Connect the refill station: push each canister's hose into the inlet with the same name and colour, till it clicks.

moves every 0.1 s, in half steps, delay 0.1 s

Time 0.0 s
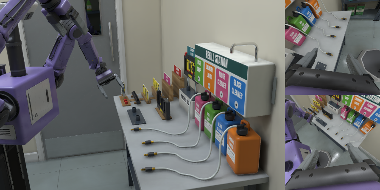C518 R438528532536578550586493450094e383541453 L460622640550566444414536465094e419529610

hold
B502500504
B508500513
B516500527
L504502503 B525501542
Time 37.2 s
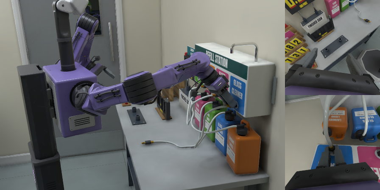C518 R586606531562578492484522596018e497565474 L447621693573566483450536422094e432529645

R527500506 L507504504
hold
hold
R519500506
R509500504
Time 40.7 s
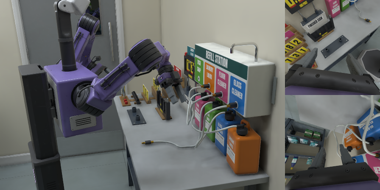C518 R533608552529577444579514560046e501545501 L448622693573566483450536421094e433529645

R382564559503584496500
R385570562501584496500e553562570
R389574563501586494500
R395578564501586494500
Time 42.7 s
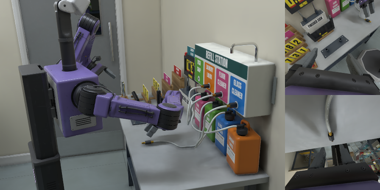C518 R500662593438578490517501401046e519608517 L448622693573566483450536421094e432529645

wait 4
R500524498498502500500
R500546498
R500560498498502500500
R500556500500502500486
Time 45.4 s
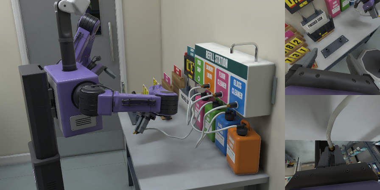C518 R489657594456579456563492423018e520601533 L449622694573566483450536421094e433529645

R515424528497418487500
R524426531497418487500
R534428535499418485500
R541428539501416486500
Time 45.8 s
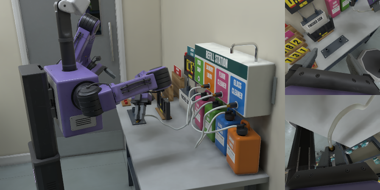C518 R492643599490579440592484464018e514580551 L448622693573566483450536421094e433529645

R548430543501416486500
R554432544500416488500
R558436547502418488500
R562438547502418488500
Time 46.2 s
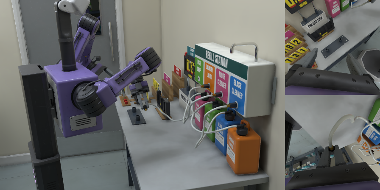C518 R501631606528579445596476514018e504562559 L448622693573566483450536421094e433529645

R566440548505418487500
R570444549505416487500
R572448547507416487500
R572452547506416489500e526486434
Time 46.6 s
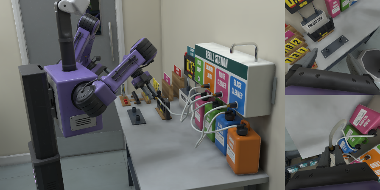C518 R513620615557577470574468559018e500552556 L448622693573566483450536421094e432529645

R574456546510418490500
R574460546510418490500
R577464544512418492500
R577468542513418495500
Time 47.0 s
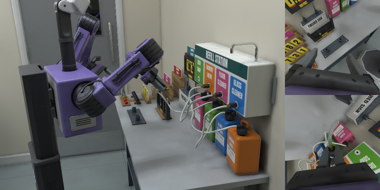C518 R527612624568573507533461586018e505550543 L448622693573566483450536421094e432529645

R585472542515422497500
R592476541513430498500
R599482537510452500500
R596486532
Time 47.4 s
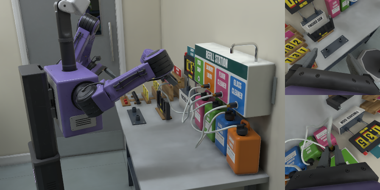C518 R542607631558570542491455589018e513558526 L448622693573566483450536421094e432529645

R581494525
R560496518
R535498509500500500500
R520498504
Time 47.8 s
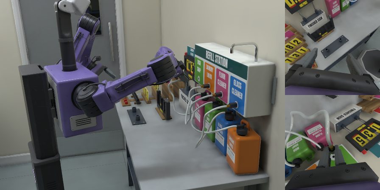C518 R556606635555569546486453587018e516564526 L448622694573566483450536421094e432529645

hold
hold
R500500502502500500500
hold
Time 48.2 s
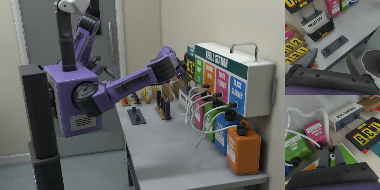C518 R558606635555569546485453587018e516564527 L448622693573566483450536421094e432529645

R500500500
hold
hold
hold
R511498496
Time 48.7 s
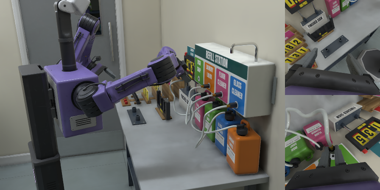C518 R558606635555569547485453587018e516564527 L448622693573566483450536421094e432529645

R522498492
R530498492
R529498496
R526498501500500500500
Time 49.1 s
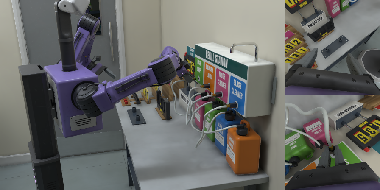C518 R562606634555569547485453587018e516565526 L448622693573566483450536421094e432529645

R524498503
R524500505
R525500505
R528500504
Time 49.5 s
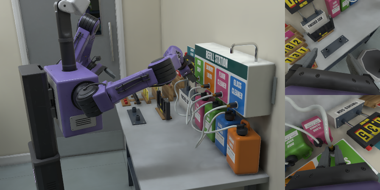C518 R566606635555570547485453587018e516566527 L448622693573566483450536421094e432529645

R525500505
R522500504
R526498503
R530500504
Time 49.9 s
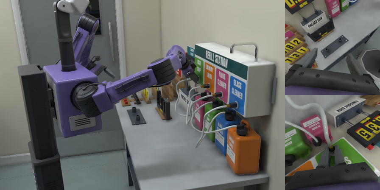C518 R569606635554570547485453587018e517567529 L448621693573566483450536421094e432529645

R532500504
hold
hold
hold
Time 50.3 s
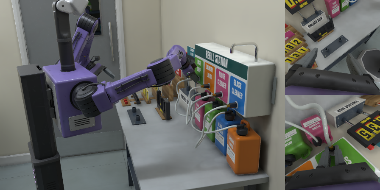C518 R569606635553571546486454587018e517567530 L447621693574566484450536421094e432529645

R520500504e502506498
R510500502e503504496
R502500500
R496500499
R496498499
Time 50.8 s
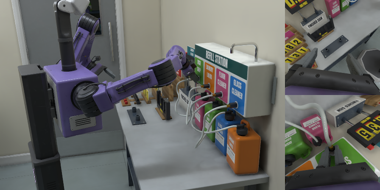C518 R569606635554570546485454587018e517567529 L448622693573566483450536421094e433529645

hold
R496498499
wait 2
R498498500
R500498500500502500528
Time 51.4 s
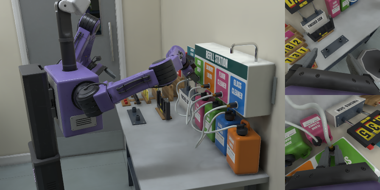C518 R569606635555570547485453587018e517567528 L449622694573566483450536421094e433529645

hold
hold
hold
R498498498
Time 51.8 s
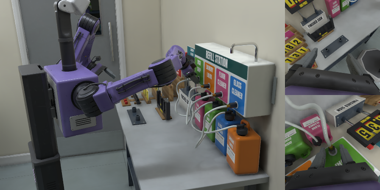C518 R569606635555570546486453587046e517567529 L448622693573566483450536421094e432529645

R488486489
R471468480
R447450471
R427438467
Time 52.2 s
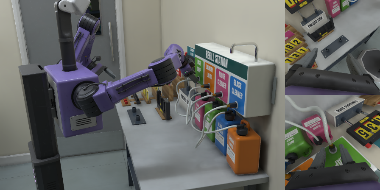C518 R566602633555570546486453587046e516566527 L449622693573566483450536421094e432529645

R412436472
R404440478
R398448487
R395456493
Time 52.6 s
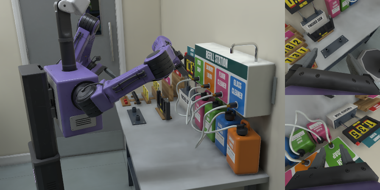C518 R550591628555569546486453587046e513558520 L448622693573566483450536421094e432529645

R406466499
R420474504e487478505
R442484504
R462490505
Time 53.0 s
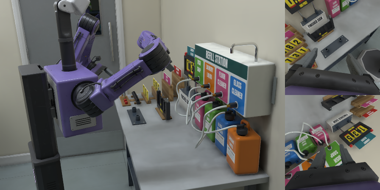C518 R534585628555569546486453587046e509552519 L448622693573566483450536421094e433529645

R481496502
R492498500
hold
hold
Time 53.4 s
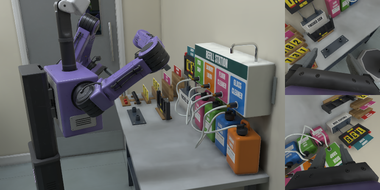C518 R530584628555570546486453587046e509550520 L448622693573566483450536421094e432529645

R500500500
hold
hold
hold
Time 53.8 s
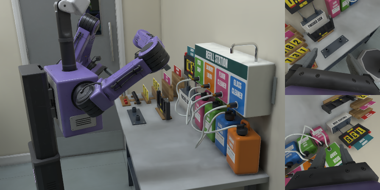C518 R530584628555570546486453587046e509550520 L448622693573566483450536421094e432529645

hold
hold
hold
hold
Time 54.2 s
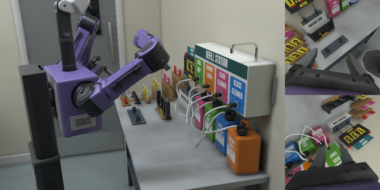C518 R530584628555570546486453587046e509550520 L448622693573566483450536421094e432529645

done
